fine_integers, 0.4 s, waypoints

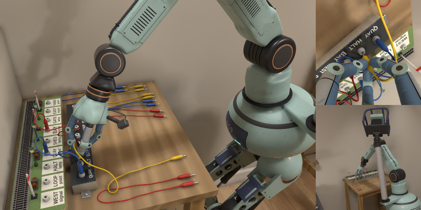R 585 122 83, 42 18 -89, 80 38 46, 6, tips 0 -10 145, 11 5 147, -10 4 146. Base. Camera 557 744 612, -24 -80 -55, -96 29 0
58535,12204,8253,15133,23767,5693,574,0,-952,14537,1087,484,14654,-1032,434,14629,0,0,0

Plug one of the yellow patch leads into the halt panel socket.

58481,12222,7991,15131,23758,5702,0,0,-130,14120,-443,-197,13789,383,-230,13783,-4,-4,0
